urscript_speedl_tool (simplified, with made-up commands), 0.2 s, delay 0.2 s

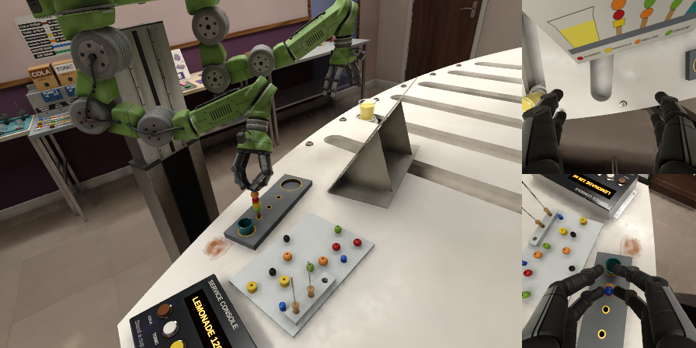R -91 452 676, -23 84 -50, -91 0 41, 11, tips 19 -14 146, 18 13 146, -18 13 146, -18 -15 146. L 258 354 1103, 0 100 0, -79 0 -62, 126, tips 18 74 147, 18 -74 147, -18 -74 147, -18 74 147. Base. Camera 595, -7 52 85, 99 14 0

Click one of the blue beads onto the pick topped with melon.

right: speedl(in_tool([0.023, 0.006, -0.004, 0.00, 0.00, 0.00]), a=5)
right: rq_move(255)
right: set_thumb([0.000, 0.020, -0.009])
right: set_index([0.000, -0.031, -0.013])
right: set_middle([0.000, -0.029, -0.013])
right: set_ring([0.000, 0.030, -0.018])
left: speedl(in_tool([0.000, 0.000, 0.000, 0.00, 0.00, 0.00]), a=5)
left: rq_move(0)
left: set_thumb([0.000, 0.000, 0.000])
left: set_index([0.000, 0.000, 0.000])
left: set_middle([0.000, 0.000, 0.000])
left: set_ring([0.000, 0.000, 0.000])
set_base([0.000, 0.000, 0.00])
